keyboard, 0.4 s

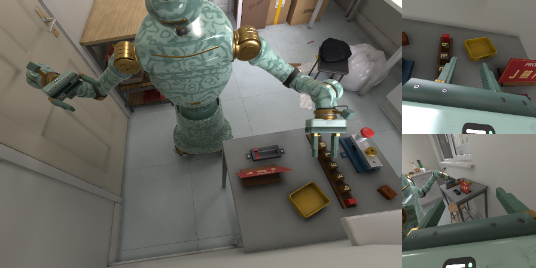R -436 433 426, 89 7 -44, -44 -6 -90, 110. L 368 625 263, -5 54 -84, -100 -2 5, 50. Base. Camera 732, -8 86 50, 100 9 0

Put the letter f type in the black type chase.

L> d49 f25 s47 i3 q9
